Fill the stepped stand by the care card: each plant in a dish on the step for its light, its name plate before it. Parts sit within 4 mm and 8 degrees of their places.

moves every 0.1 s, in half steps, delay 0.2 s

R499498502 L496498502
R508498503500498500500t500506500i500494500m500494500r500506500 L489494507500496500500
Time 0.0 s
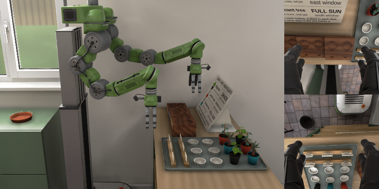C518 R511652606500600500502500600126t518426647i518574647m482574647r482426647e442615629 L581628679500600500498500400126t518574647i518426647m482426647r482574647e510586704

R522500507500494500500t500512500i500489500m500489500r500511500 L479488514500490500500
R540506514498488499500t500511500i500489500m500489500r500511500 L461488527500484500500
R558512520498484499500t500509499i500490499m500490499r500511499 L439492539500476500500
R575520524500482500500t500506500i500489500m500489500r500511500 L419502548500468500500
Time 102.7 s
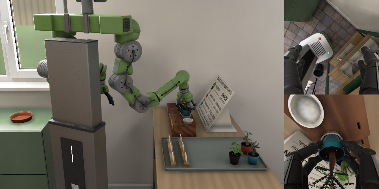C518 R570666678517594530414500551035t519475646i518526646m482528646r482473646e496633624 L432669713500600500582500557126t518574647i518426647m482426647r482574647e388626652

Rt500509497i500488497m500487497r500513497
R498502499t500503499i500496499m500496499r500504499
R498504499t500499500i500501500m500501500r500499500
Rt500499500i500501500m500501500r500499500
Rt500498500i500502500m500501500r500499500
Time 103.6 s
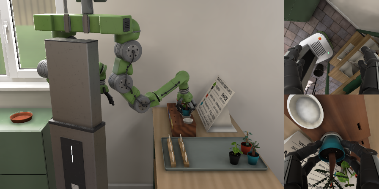C518 R570667678517594529414500551043t519470646i518530646m482532647r482469646e496633624 L432669713500600500582500557126t518574647i518426647m482426647r482574647e388626652

R495480493t500488500i500513500m500511500
R494464488i500508500
R489442481
R484422475
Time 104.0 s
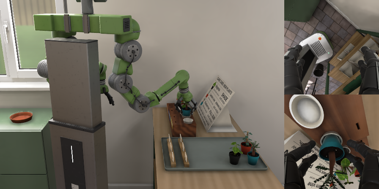C518 R569663677517594530414500551073t519455647i518544646m482545647r482455647e496633624 L432669713500600500582500557126t518574647i518426647m482426647r482574647e388626652

R484410469500508500500
R486406466499516502500
R494408462499526502500
R506414457500534500500
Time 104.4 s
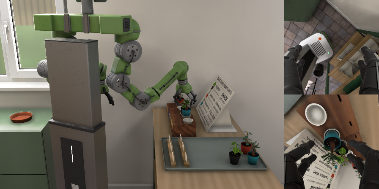C518 R566646672519594529417500556075t519455646i518545646m482545647r482455646e496628623 L432669713500600500582500557126t518574647i518426647m482426647r482574647e388626652

R525428446500540500500
R543440439499542502500
R558458436499542502500
R566476435498540499500
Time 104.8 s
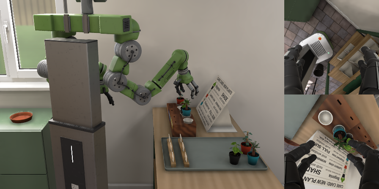C518 R570632663525594524432500573075t519455646i518545646m482545647r482455646e498622623 L432669713500600500582500557126t518574647i518426647m482426647r482574647e388626652

R572494434498540499500
R574506436498540499500
R575518437498540499500
R574526436498540499500
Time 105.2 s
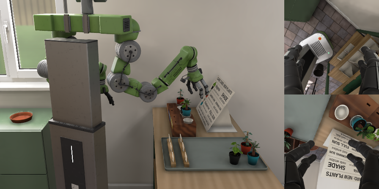C518 R586629648531594514459500591075t519455646i518545646m482545647r482455646e508618623 L432669713500600500582500557126t518574647i518426647m482426647r482574647e388626652

R572532437498540499500
R569536438500542497500
R569540438500542497500
R568544436500540497500
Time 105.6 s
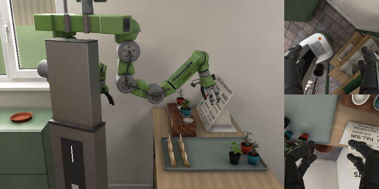C518 R601635634533594504486500599075t519455646i518545646m482545647r482455646e518621622 L432669713500600500582500557126t518574647i518426647m482426647r482574647e388626652

R565546437500540497500
R562548437500540497500
R561552436500540497500
R558554436500540497500
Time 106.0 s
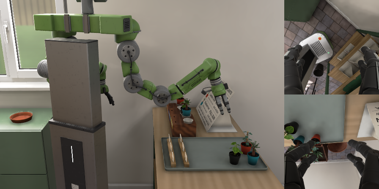C518 R614644622533594496512500599075t519455646i518545646m482545647r482455646e525622620 L432669713500600500582500557126t518574647i518426647m482426647r482574647e388626652

R550550440500536497500
R542544447500532497500
R532538459500526497500
R525532469500520497500
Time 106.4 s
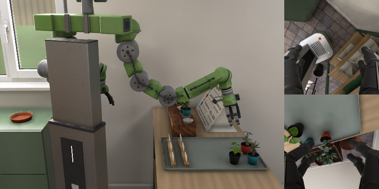C518 R626655609530594487538500593075t519455646i518545646m482545647r482455646e533621617 L432669713500600500582500557126t518574647i518426647m482426647r482574647e388626652

R513524480500514497500
R506514489498508499500
R501506496
hold
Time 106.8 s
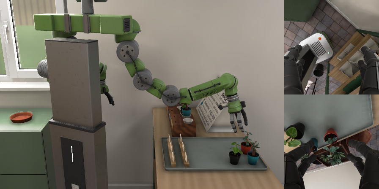C518 R630661603529594483550500586075t519455646i518545646m482545647r482455646e537620615 L432669713500600500582500557126t518574647i518426647m482426647r482574647e388626652

hold
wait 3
R496498502
hold
R497496500
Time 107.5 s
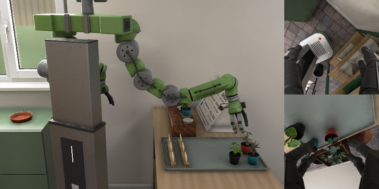C518 R631662603529594482551501586075t519455646i518545646m482545647r482455646e537620615 L432669713500600500582500557126t518574647i518426647m482426647r482574647e388626652

hold
hold
R501512496501502498500
R506528492
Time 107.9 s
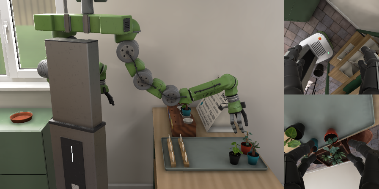C518 R631662603529594482551501586075t519455646i518545646m482545647r482455646e537620615 L432669713500600500582500557126t518574647i518426647m482426647r482574647e388626652

R513548487
R517560485
R520568485
R520566485
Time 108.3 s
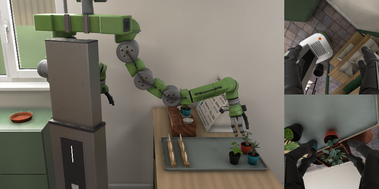C518 R632668602529594482551500586075t519455646i518545646m482545647r482455646e538620615 L432669713500600500582500557126t518574647i518426647m482426647r482574647e388626652

R516554487
R510542490
R508528493
R504516495
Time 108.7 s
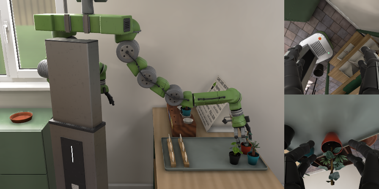C518 R637681599528594482551501586075t519455646i518545646m482545647r482455646e541619614 L432669713500600500582500557126t518574647i518426647m482426647r482574647e388626652

R501504498
hold
R497498500501500498500
hold
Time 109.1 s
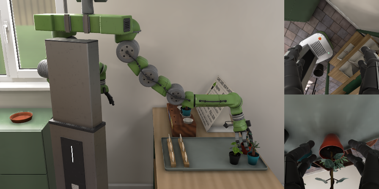C518 R638686598529594482551500586075t519455646i518545646m482545647r482455646e543618613 L432669713500600500582500557126t518574647i518426647m482426647r482574647e388626652

hold
R498498499t500503500i500497500m500497500r500503500
R498500499t500509500i500491500m500492500r500509500
Rt500512500i500488500m500488500r500512500
Rt500512500i500488500m500488500r500512500
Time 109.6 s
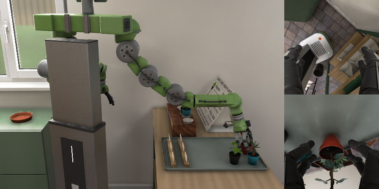C518 R638686598530594483551500586072t519456646i518544646m482544647r482456646e543618613 L432669713500600500582500557126t518574647i518426647m482426647r482574647e388626652

Rt500512500i500488500m500488500r500512500
Rt500512500i500488500m500488500r500512500
Rt500512500i500488500m500488500r500512500
R496494499t500501500i500498500m500498500r500502500
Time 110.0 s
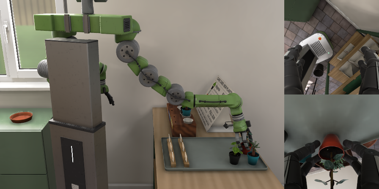C518 R638686598530594483551500586043t519471647i518530647m482530647r482470647e543618613 L432669713500600500582500557126t518574647i518426647m482426647r482574647e388626652

R496484499t500504498i500493498m500492497r500506498
R496468502500498500500t500509496i500486495m500485495r500513496
R487450510500490500500t500513496i500482494m500482494r500517494
R473436525500482500500
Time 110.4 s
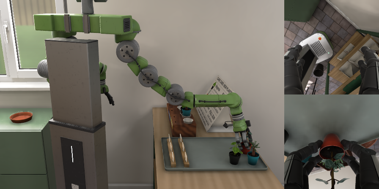C518 R638684598530594483551499586038t519473647i518527647m482528647r482472647e542618613 L432669713500600500582500557126t518574647i518426647m482426647r482574647e388626652

R458430543500474500500i500484495r500516495
R449426562500468500500
R446428575500466500500
R447432580499466502500
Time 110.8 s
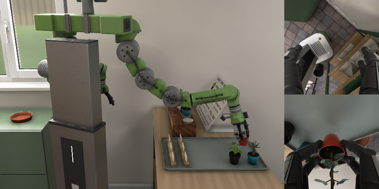C518 R634673603532594486541499591036t519474646i518527646m482527646r482473646e537622614 L432669713500600500582500557126t518574647i518426647m482426647r482574647e388626652

R449440584499466502500
R454444588500466503500
R455448592500466503500
R455450597500466503500
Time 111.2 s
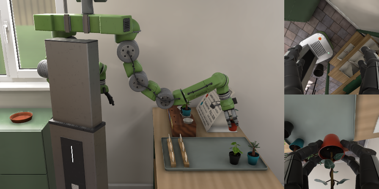C518 R623660620535594494518500598036t519474646i518527646m482527646r482473646e528625619 L432669713500600500582500557126t518574647i518426647m482426647r482574647e388626652

R455456599502468501500
R456458601502468501500
R458464602500466503500
R458468605500466503500
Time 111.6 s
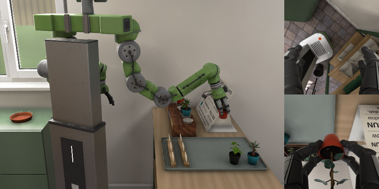C518 R614649642535594503492500600036t519474646i518527646m482527646r482473646e524624626 L432669713500600500582500557126t518574647i518426647m482426647r482574647e388626652

R460472606500466500500
R460476606500466500500
R460484606502468501500
R459488607502468501500
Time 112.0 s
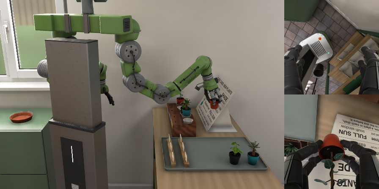C518 R606643664532594510468500595036t519474646i518527646m482527646r482473646e523622634 L432669713500600500582500557126t518574647i518426647m482426647r482574647e388626652

R459494607502468501500
R457498606500468500500
R456504605500468500500
R454510604502468501500
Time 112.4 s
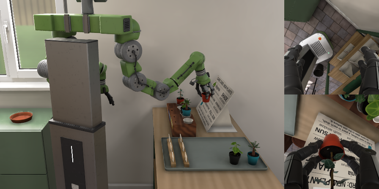C518 R598642687528594517448500585036t519474646i518527646m482527646r482473646e523620642 L432669713500600500582500557126t518574647i518426647m482426647r482574647e388626652

R454518601502468501500
R452524600500468500500
R452530597500468500500
R449536594502468501500
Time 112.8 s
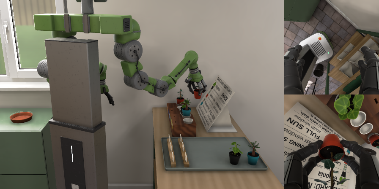C518 R590644706524595522432500573036t519474646i518527646m482527646r482473646e522619649 L432669713500600500582500557126t518574647i518426647m482426647r482574647e388626652

R448544589503468500500
R448550582501470498500
R451554568500472500500t499512496i501484495m501485496r501515496
R457552555502476501500
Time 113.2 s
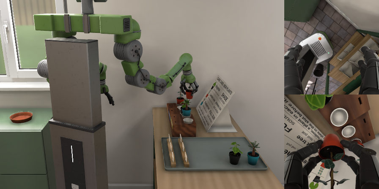C518 R579653729517595527415500553036t519474646i518527646m482527646r482473646e519618658 L432669713500600500582500557126t518574647i518426647m482426647r482574647e388626652

R467550538503480500500
R477542523503486500500
R489530511502490501500
R495520503500494500500
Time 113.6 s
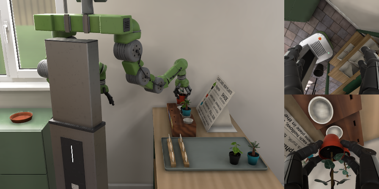C518 R571664740512595529408500539036t519475646i518527646m482527646r482473646e517619661 L432669713500600500582500557126t518574647i518426647m482426647r482574647e388626652

hold
hold
hold
hold
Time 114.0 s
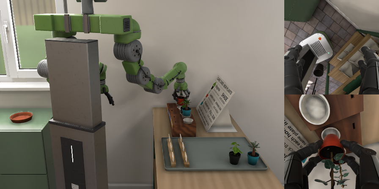C518 R570668741511595529406500535036t519475646i518527646m482527646r482473646e517619662 L432669713500600500582500557126t518574647i518426647m482426647r482574647e388626652

hold
hold
R500498497
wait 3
R500514500503500500500i501483495m501484496r501515496
R503528502
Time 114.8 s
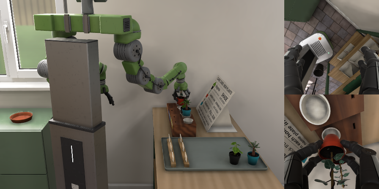C518 R570668741511595529406500535036t519475646i518527646m482527646r482473646e517619662 L432669713500600500582500557126t518574647i518426647m482426647r482574647e388626652

R502536501503500500500
R502530501
R498524499
R498516499
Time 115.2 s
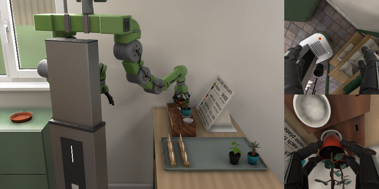C518 R570675741511595530406499535036t519475646i518527646m482527646r482473646e517620661 L432669713500600500582500557126t518574647i518426647m482426647r482574647e388626652

hold
hold
hold
hold
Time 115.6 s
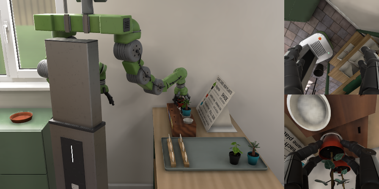C518 R570677741511595531406499535036t519475646i518527646m482527646r482473646e516621661 L432669713500600500582500557126t518574647i518426647m482426647r482574647e388626652

R498502499t500506498i501491497m501492498r501508498
R498504499t500499500i500499500m500499500r500501500
Ri500501500m500501500r500499500
Rt500499500i500501500m500501500r500499500
Rt500498500i500502500m500502500r500498500
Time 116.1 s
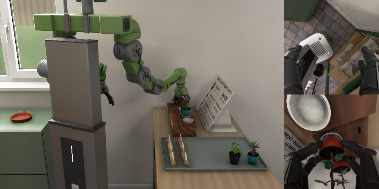C518 R570677742511594531406499535038t519473646i518528646m482528647r482472646e516621661 L432669713500600500582500557126t518574647i518426647m482426647r482574647e388626652

Rt500497500i500503500m500503500r500498500
Rt500491500i500508500m500509500r500491500
R498494496t500487500i500513500m500513500r500486500
R496480492t499486500i500514500m500513500r500486500
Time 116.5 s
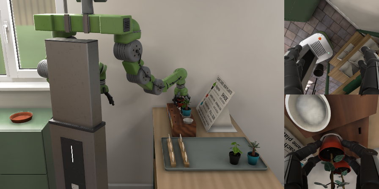C518 R570678742511595531406499535044t519471646i518530646m482531647r482470646e516621661 L432669713500600500582500557126t518574647i518426647m482426647r482574647e388626652

R494464488m500509500
R494442482
R491424475t500498500
R490408467500506500500
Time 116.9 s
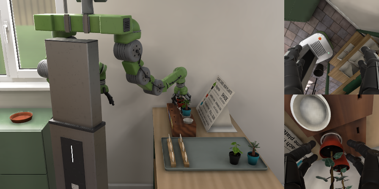C518 R570674740511594531406500535071t518457646i518543647m482543647r482456647e516621660 L432669713500600500582500557126t518574647i518426647m482426647r482574647e388626652

R491400460499512502500
R496400451498522503500
R506406441496532502500
R514420427496538502500
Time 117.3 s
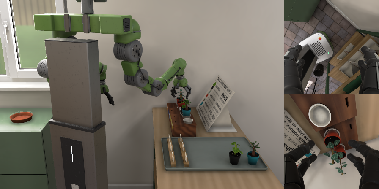C518 R568654733513594531409499541074t518455646i518545646m482545647r482455646e515620656 L432669713500600500582500557126t518574647i518426647m482426647r482574647e388626652

R522430413495538503500
R527446404495538503500
R532456398495538503500
R533470394495536503500
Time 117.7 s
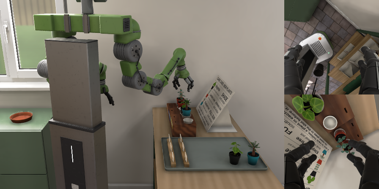C518 R572638717519595525422499563074t518455646i518545646m482545647r482455646e515618652 L432669713500600500582500557126t518574647i518426647m482426647r482574647e388626652

R534480392496536505500
R534490389496536505500
R534496389496536502500
R534502389496536502500
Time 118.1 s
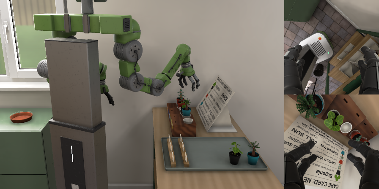C518 R578633695522596518441498581074t518455646i518545646m482545647r482455646e516617643 L432669713500600500582500557126t518574647i518426647m482426647r482574647e388626652

R532506388496536505500
R529510388496534505500
R529514388498534503500
R528518390496534502500
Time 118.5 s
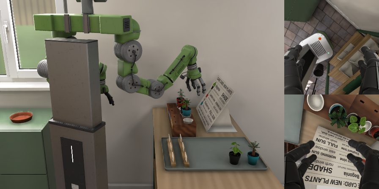C518 R585634672523597511463498593074t518455646i518545646m482545647r482455646e516617634 L432669713500600500582500557126t518574647i518426647m482426647r482574647e388626652

R528520390498532503500
R527522391498532503500
R525524390498532503500
R524524392499532502500
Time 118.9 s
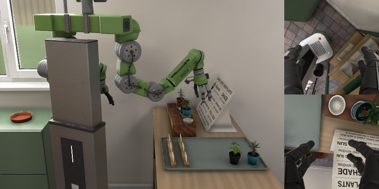C518 R591638649523597505485498599074t518455646i518545646m482545647r482455646e516620626 L432669713500600500582500557126t518574647i518426647m482426647r482574647e388626652

R523526390499532502500
R521528392499530502500
R521530392499530502500
R520532394499530502500
